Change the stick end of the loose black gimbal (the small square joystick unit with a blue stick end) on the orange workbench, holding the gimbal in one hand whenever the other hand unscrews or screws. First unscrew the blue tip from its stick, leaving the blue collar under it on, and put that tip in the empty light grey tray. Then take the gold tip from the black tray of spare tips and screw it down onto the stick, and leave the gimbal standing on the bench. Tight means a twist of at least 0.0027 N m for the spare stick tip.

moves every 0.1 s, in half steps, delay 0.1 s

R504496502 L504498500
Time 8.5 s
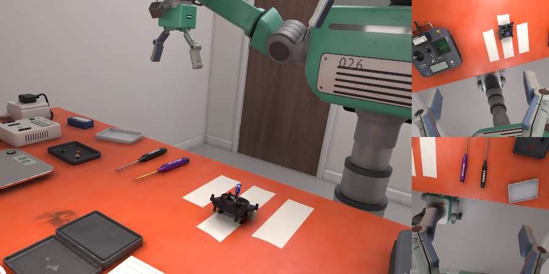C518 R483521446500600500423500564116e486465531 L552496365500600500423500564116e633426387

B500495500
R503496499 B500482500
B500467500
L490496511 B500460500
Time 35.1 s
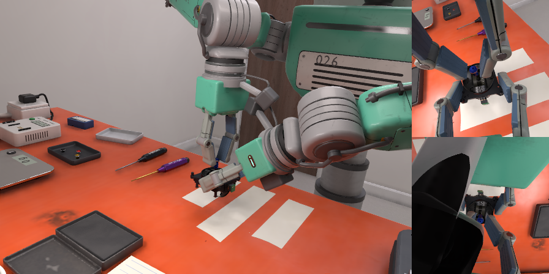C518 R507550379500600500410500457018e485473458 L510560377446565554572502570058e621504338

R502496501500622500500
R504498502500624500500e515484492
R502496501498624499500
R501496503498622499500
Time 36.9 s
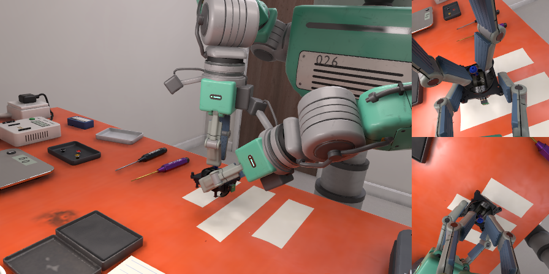C518 R508550379500600500533500595011e497458455 L510560377446564554572502570058e621504338

R502498501
R502498501500492500500
R501498503500450500497
R501498503499404502500e471530504
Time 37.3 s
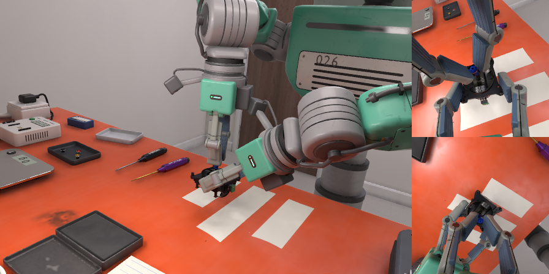C518 R508550379500600500527500596011e497459456 L510560377446565554572502570058e621504338

R501498503499382502500
R501498503500378500500e470538504
R502498501500376500500
R502498501500376500500e475538502
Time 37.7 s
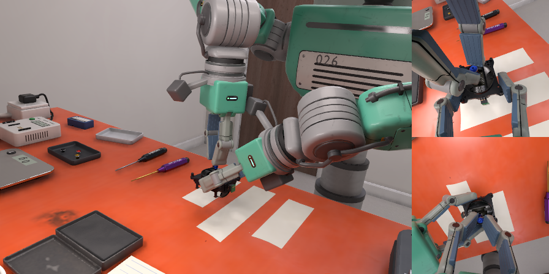C518 R508550379500600500446500584011e491465457 L510560377446565554572502570058e621504338

R501498503500376500500
R501498503500378500500e479536501
R501498503500378500500
R503498503500378500500e485534500
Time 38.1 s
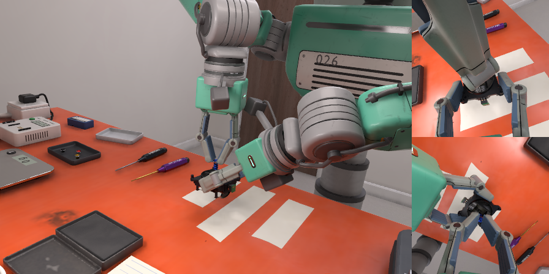C518 R507550379500600500401500510007e486471458 L510560377446565554572502570058e621504338

R502498501499376502500
R502498501499376502500e487532499
R504498502500378500500
R501498503500378500500e490528498
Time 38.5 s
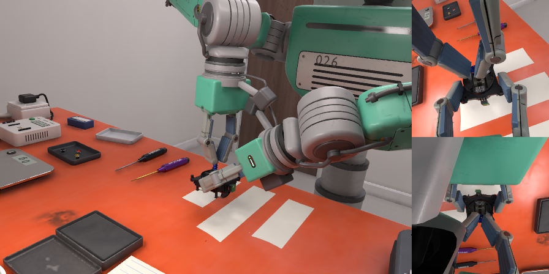C518 R508550379500600500430500429007e483476459 L510560377446565554572502570058e621504338

R501498503500376500500
R501498503500376500500e492526498
R502498501499376502500
R502498501499380502500e495524497
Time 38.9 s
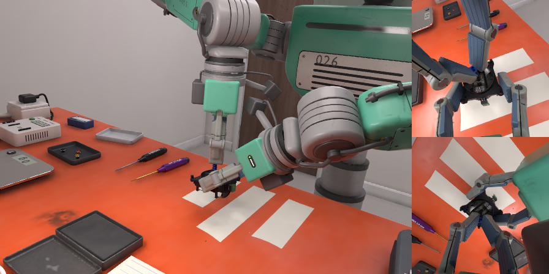C518 R507550379500600500511500401007e482480459 L510560377446565554572502570058e621504338

R504498502500422500500
R501498503
R501498503500496500500
hold
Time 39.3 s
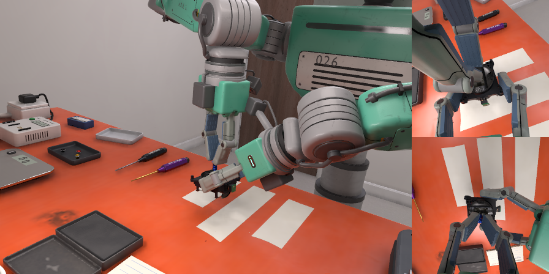C518 R507550379500600500554500416007e481482459 L510560377446565554572502570058e621504338

hold
R502496501500500500511
hold
hold
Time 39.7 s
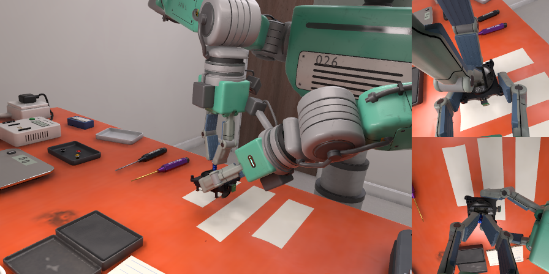C518 R507550379500600500554500416008e481482459 L510560377446564554572502570058e621504338

hold
hold
hold
R501498503500546500500 L502498501502500501500
R500500504500590500500e505490498 L501498503
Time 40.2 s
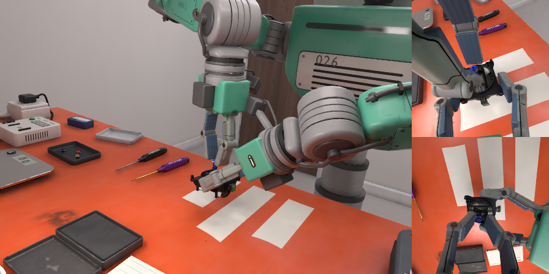C518 R508550379500600500552500415018e481481459 L510560377446564554572502570058e621504338

R500500504500610500500e505490498 L501498503503500503500
R500498504500612500500
R501498503500612500500e509488495 L502498501503500503500
R501498503500610500500 L503496503503500503500
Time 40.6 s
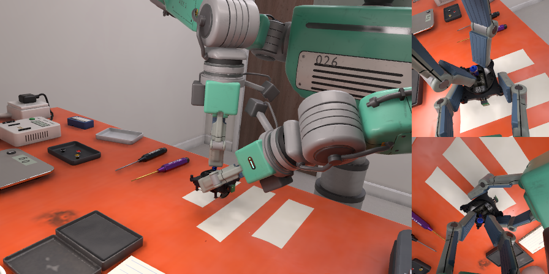C518 R507551380500600500476500403018e483477459 L510560377445563555572502570058e622506338

R501498503500612500500e509488495 L501498503503500503500
R501496503500612500500 L501496503503500503500
R501496503500610500500e510488492
R501498503500610500500 L501496503503500503500
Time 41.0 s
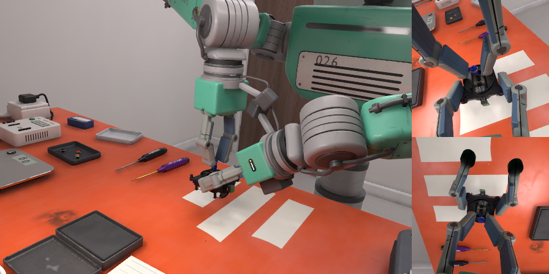C518 R507551380500600500413500451018e485473459 L510560377443560557572502570058e623508337

R502498501500612500500e515484492
R502496501500612500500 L501498503503500503500
R502496501500612500500e515484492
R501496503500612500500 L503498503503500503500
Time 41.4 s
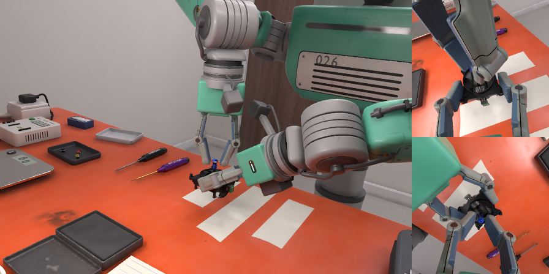C518 R507551380500600500404500529018e488468458 L510560378442558558572502570058e623510337

R501498503500610500500e518484491 L501496503503500503500
R502496501500610500500
R502496501500612500500e523482489 L502496501502500501500
R501496503500612500500
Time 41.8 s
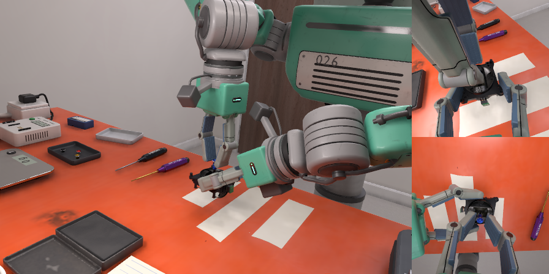C518 R507551380500600500454500589018e492463457 L509560378441556559572502570058e624511337

R501496503500612500500e525482489
R503496503500604500500
R502496501500566500500
R501496503500524500500
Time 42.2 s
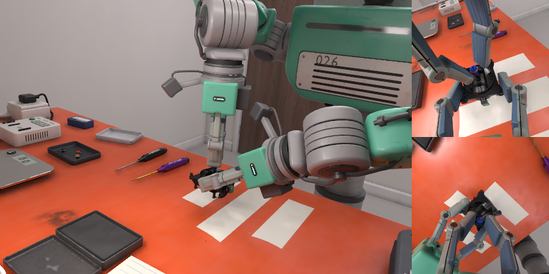C518 R507551380500600500528500596018e498458456 L510560378441556559572502570058e624511337

R501498503
hold
L501498503
hold
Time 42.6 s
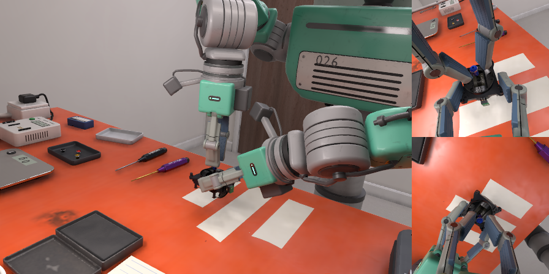C518 R507551380500600500533500595018e498458456 L510560378441556559572502570058e624511337

hold
L501498503
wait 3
R499498502
R499500502499500502491
hold
hold
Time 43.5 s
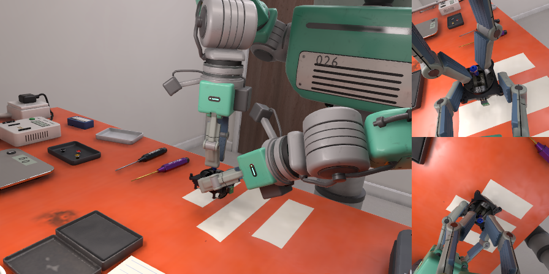C518 R507551380500600500532500595018e498458455 L509560378441556559572502570058e624511337

L501496503
hold
hold
R502498501500492500500
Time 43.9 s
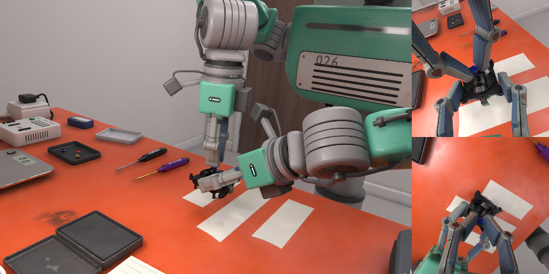C518 R507551380499600500532500595011e498458455 L509560378441556559572502570058e624511337

R502498501500452500500e480524500
R501498503500406500500
R500498504500382500500e466538506
R501498503500378500500
